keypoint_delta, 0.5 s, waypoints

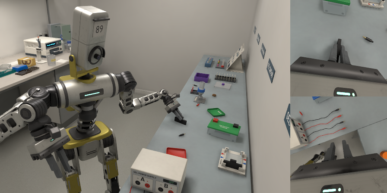R -238 519 573, 39 90 -21, -48 0 -88, 24. L 275 794 1421, 61 62 -49, -63 0 -78, 11. Base. Camera 833, 1 41 91, 100 -3 0

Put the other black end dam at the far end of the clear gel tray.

R500500500 L513442481508501511494501494 B500500500
